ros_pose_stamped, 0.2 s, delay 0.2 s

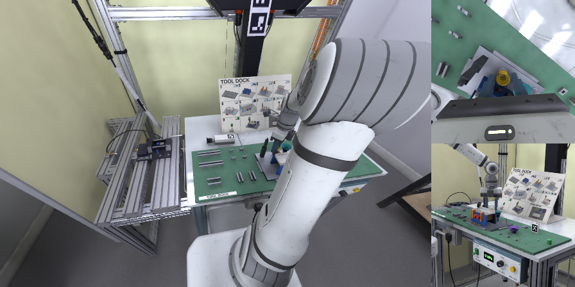R 429 -214 75, 1 -1 -100, 64 -77 1, 38. Camera 5 137 562, 71 -12 -70, -16 -99 0
pose: {position: {x: 0.4294, y: -0.2144, z: 0.0755}, orientation: {x: 0.940, y: 0.341, z: 0.003, w: 0.005}}
gripper: {position: 0.0376}

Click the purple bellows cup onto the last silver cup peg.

pose: {position: {x: 0.4225, y: -0.2426, z: 0.1212}, orientation: {x: 0.949, y: 0.317, z: -0.001, w: 0.004}}
gripper: {position: 0.0696}
